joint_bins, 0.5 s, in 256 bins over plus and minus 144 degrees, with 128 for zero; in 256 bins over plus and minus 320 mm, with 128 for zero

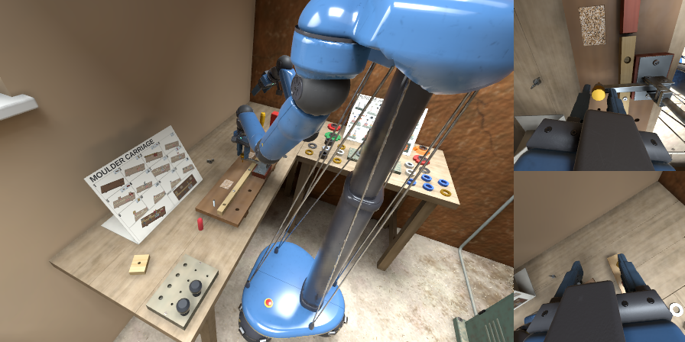R joints 35 7 134 7 -101 -7, 466 -451 345, 59 -26 -76, -41 -91 0, 66. L joints -50 30 64 0 -94 -55, 425 -188 113, 0 0 -100, -97 25 0, 33. Torso joints 785. Base. Camera 18 721 814, 26 -73 -63, -92 -39 8

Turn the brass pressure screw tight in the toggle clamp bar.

128 128 128 128 128 128 179 128 128 128 128 128 176 1 128 128 128 128
